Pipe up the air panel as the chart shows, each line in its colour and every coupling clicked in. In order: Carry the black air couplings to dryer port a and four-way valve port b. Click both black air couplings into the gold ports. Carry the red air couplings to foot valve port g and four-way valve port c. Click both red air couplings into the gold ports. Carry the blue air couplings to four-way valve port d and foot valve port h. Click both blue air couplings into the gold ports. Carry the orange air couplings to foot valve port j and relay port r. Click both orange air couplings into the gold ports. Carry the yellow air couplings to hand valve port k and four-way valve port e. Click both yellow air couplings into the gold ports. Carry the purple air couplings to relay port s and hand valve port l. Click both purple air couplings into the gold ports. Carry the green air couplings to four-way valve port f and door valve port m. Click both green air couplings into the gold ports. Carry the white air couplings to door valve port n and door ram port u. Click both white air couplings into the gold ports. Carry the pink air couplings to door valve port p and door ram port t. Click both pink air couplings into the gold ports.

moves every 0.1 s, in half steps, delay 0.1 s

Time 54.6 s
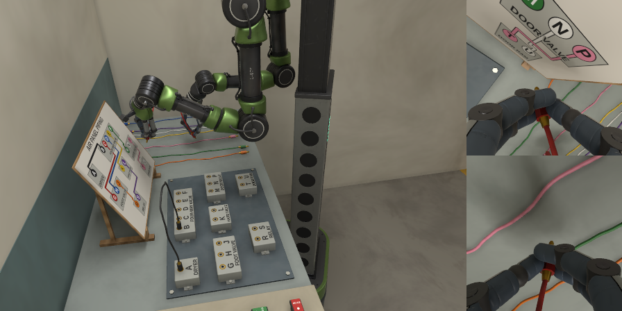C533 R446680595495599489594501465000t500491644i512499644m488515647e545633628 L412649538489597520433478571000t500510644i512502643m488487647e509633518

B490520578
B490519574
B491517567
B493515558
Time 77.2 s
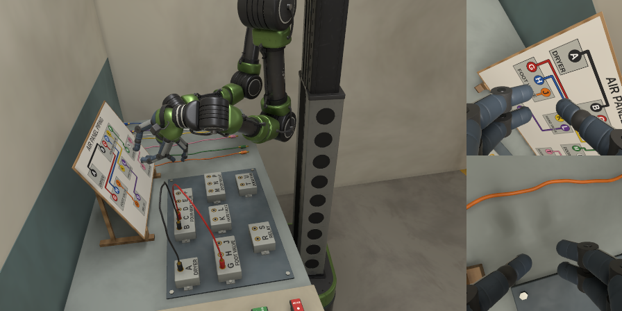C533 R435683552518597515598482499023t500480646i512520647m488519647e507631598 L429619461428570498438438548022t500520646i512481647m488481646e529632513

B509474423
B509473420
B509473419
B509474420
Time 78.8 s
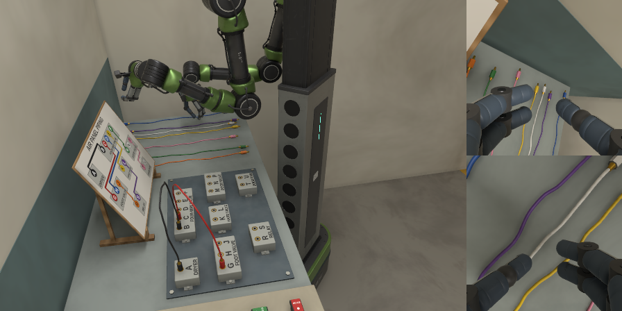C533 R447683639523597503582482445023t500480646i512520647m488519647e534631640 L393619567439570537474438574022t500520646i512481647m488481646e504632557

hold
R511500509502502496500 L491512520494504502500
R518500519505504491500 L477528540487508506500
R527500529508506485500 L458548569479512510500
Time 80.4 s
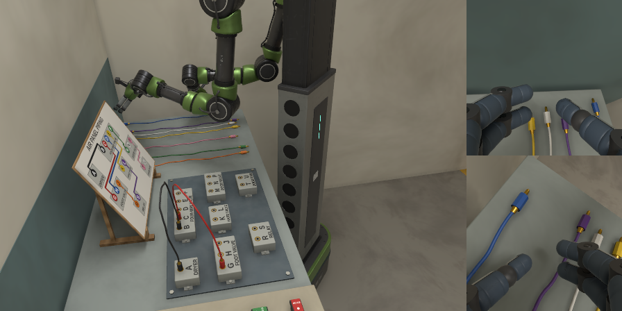C533 R466684661558580514562467429023t500480646i512520647m488519647e531630642 L366655616428568515507486599022t500520646i512481647m488481646e485633556

R544500547512510474500 L454576614463514518500
R544500547512510474500 L456576615463514518500
R545500548512510474500 L458576616463516518500
R545500548512510474500 L461576619461516519500
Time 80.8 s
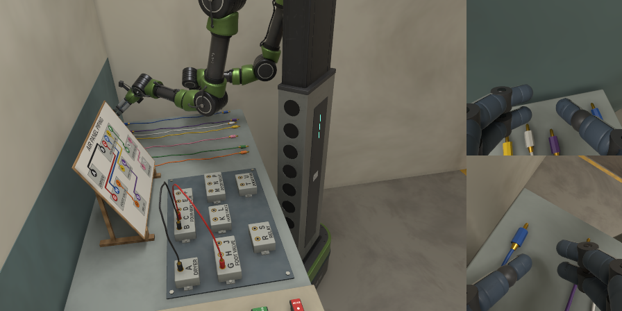C533 R472684667568571515554464424023t500480646i512520647m488519647e530630643 L359666632424564507513504599022t500520646i512481647m488481646e473631564

R547500547512510474500 L466574615461516519500
R544500544512510477500 L472564604464516517500
R539500538510508478500 L481550586470514514500
R529500528508506485500 L489534561479512510500
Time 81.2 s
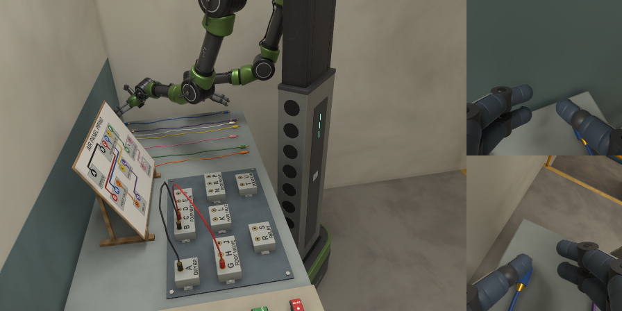C533 R480684676579559515543463418023t500480646i512520647m488519647e529629645 L352680652417556501520529594022t500520646i512481647m488481646e460624578

R520498517505504491500 L496522539485508507500
R512498508503502495500 L500510518
hold
hold
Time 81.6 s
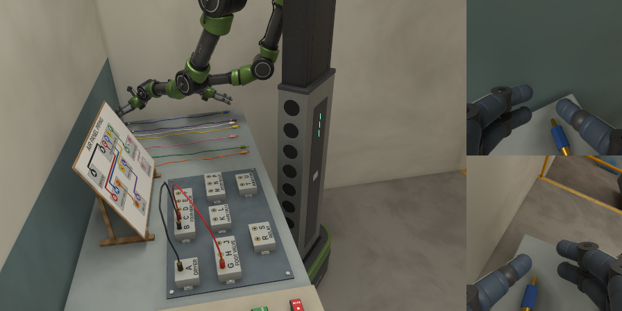C533 R483683679583554515539462416023t500480646i512520647m488519647e528629646 L350683658415553500523538590022t500520646i512481647m488481646e454619587

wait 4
R502500499 L500498497
R500500497
hold
hold
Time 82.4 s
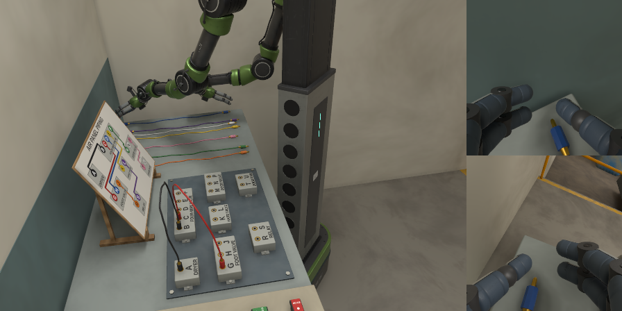C533 R483684679583553515539463416023t500480646i512520647m488519647e528629646 L350683658415553500523538590022t500520646i512481647m488481646e454618587

hold
R493504498 L511504501
R485510494 L520510502499502498500
R474522493 L528524503499504498500
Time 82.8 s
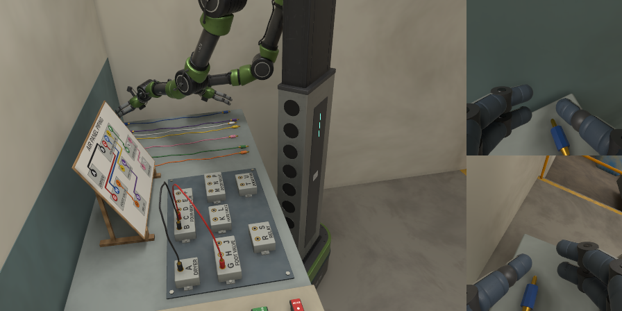C533 R483684679583553515539463416023t500480646i512520647m488519647e528629646 L351684658415553500523538590022t500520646i512481647m488481646e454618587

R470532492 L530532501
R476542494 L524544501
R485548494 L516548500502502499500
R495546497 L508546501
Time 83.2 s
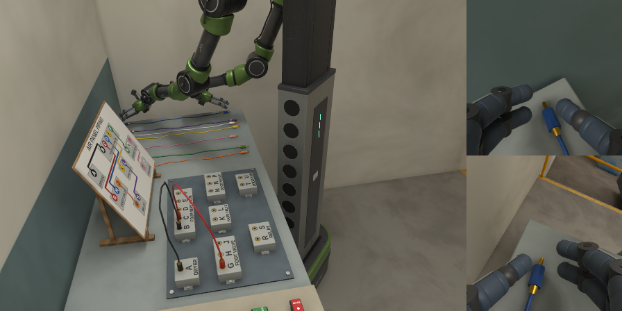C533 R478689678584553515539462416023t500480646i512520647m488519647e521627646 L355689659415553501525538589022t500520646i512481647m488481646e455619587

R499542498 L504538499
R500530500 L503526497
R502520499 L503516497
L503510497
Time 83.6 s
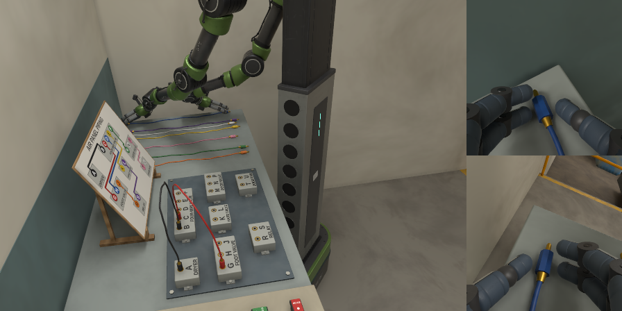C533 R478695678584553515539463416022t500481645i512520647m488519647e517625646 L355695659415553502525537589021t500519645i512481647m488481646e453617590

R503510497 Lt500502500
hold
Rt500496501 Lt500504501
hold
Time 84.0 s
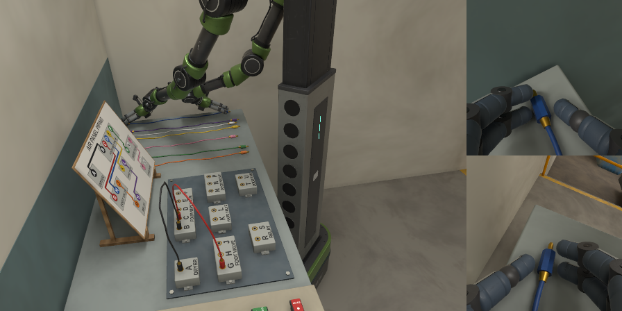C533 R477696678583553516539464416019t500483644i512520647m488519647e516624646 L355696659415553502525537589019t500518644i512481647m488481646e452615591

Rt500494502 Lt500505502
Rt500501502i500494500m500495500 Lt500498501i500505500m500504500
Rt500502501
Rt500503501m500495500 Lt500497501i500505500m500504500
Rt500503501i500494500m500495500 L503506495497500500500t500497501i500505500m500504500
Rt500502501i500494500m500495500 Lt500497501i500505500m500504500
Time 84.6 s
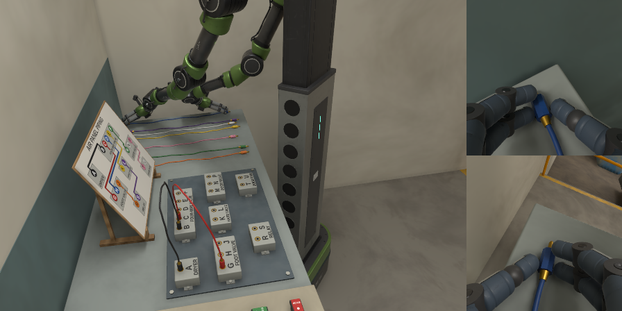C533 R477696678583553516539463416011t500487644i512515647m488515647e516624646 L355696659415553502525537589012t500514645i512485647m488485646e452616591

Rt500497501i500494500m500500499 Lt500502501i500505500m500499500
Ri500494500m500500499 Li500505500m500499500
Ri500494500 Li500505500
Rt500508497i500493497m500490497 Li500506500
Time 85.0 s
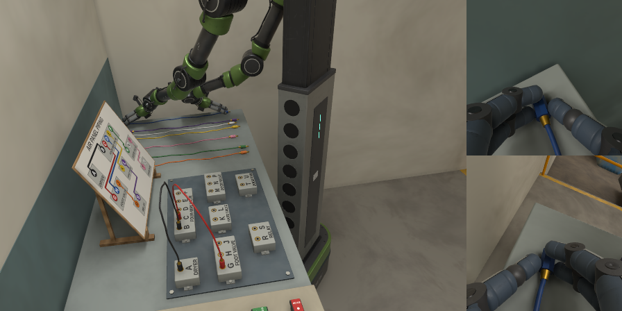C533 R477696678583553516539463416007t500488645i512509647m488515647e516624646 L355696659415553502525537589008t500512645i512490647m488484647e452616591

Rt500517492i500487493m500482494 Lt500492497i500506497m500508497
Rt500524487i500483489m500477490 Lt500482492i500512493m500516494
Ri500487492m500476490 Lt500475486i500517489m500522490
Rt500519489m500475489 Lt500479488i500513492
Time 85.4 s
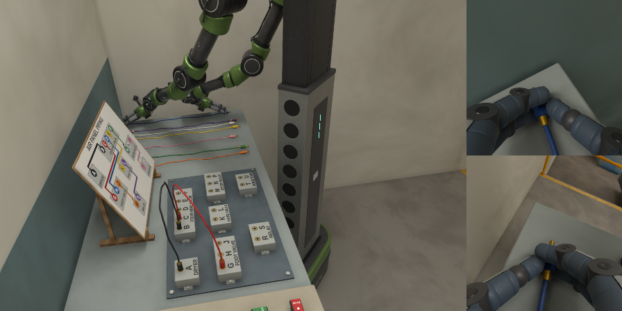C533 R477696677583553515539463416000t500492643i512499643m488515647e516625646 L355696659415553502525538589001t500509644i512498644m488485647e452616591

Rt500518490 Lt500481489i500511494m500524489
Lt500482491m500525489
hold
hold
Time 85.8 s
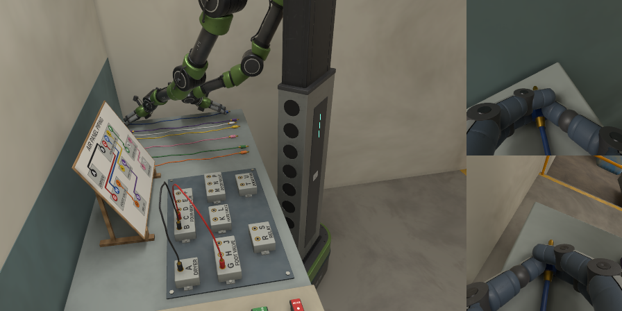C533 R477696677583553515539462416000t500493642i512498642m488515647e516625646 L355696659415553502525538589000t500506642i512501642m488484647e452616591

hold
R504500499
hold
R504494499 L503492497
R502480499 L504480499
R497464497501498502500t500515493i500493496m500476489 L507462496502500499500t500485492i500509496m500524489
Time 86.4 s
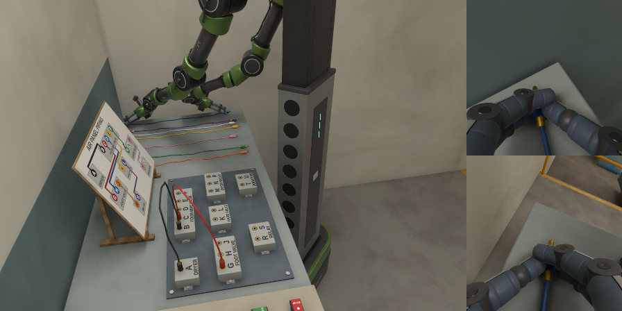C533 R477696677583553515539462416000t500493642i512498642m488515647e517625646 L355696659415553502525538589000t500506643i512501642m488484647e452616591

R495448494500498503500t500510496i500497498m500480491 L511442491502498496500t500491496i500504498m500520492
R492448491497498513500t500504500i500501501m500485494 L514440483505494488500t500496499i500500501m500515494
R491460489494498524500 L515448474509486477500t500496499
R491476489491498533500t500506498 L516464469513482468500
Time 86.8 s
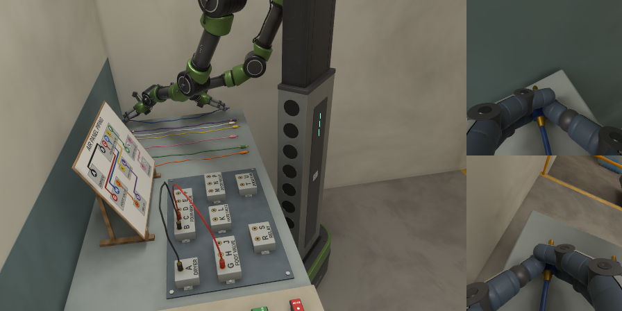C533 R477691677583554516540463416000t500492643i512499642m488515647e520626646 L356691658416554502526537589000t500507643i512501643m488484647e457620586

R490486488490496537500t500508496i500499499 L517474465515478462500t500493497
R490492485489496540500 L521478459516478460500i500502498
R487492482488494542500 L526478453518478459500
R489490481488494542500 L531476443519478458500
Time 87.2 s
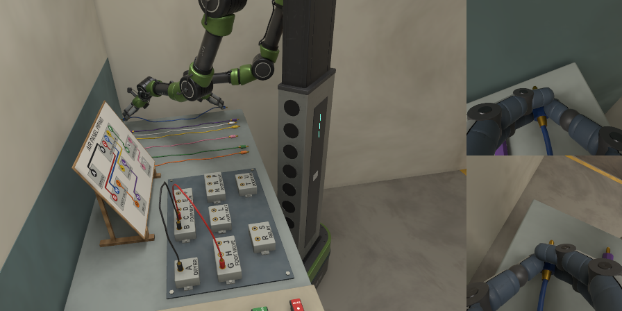C533 R475687675572568514548467419000t500491644i512500643m488515647e529629645 L358685653427568498522526594000t500508644i512500644m488485647e459623581

R488486479488494542500 L537470438521478459500
R488484479488494542500 L542466431521476459500
R486484477488494542500 L546460425522476461500
R485484476486492540500 L552456415523476462500t500490496i500504498m500517493
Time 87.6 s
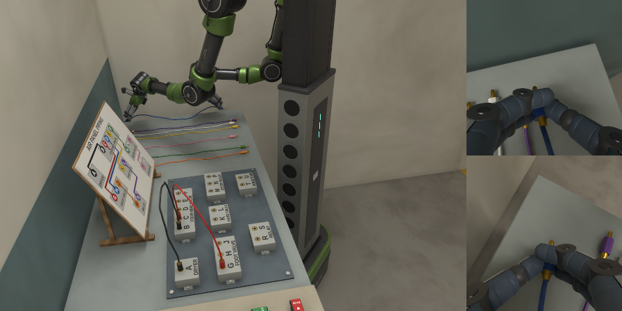C533 R472686672551585511558475423000t500491644i512500643m488515647e539632644 L364681643447585499514510599000t500508644i512500643m488485647e461626575

R484484474486492540500 L558452407525476464500t500488495i500506498m500519492
R483484473487490537500 L564448399524474467500t500485493i500508496m500521490
R480486473485490536500 L572446393524474469500t500483491i500509495m500523489
R476490471487490532500 L578444391524474472500t500481490i500511494m500525488
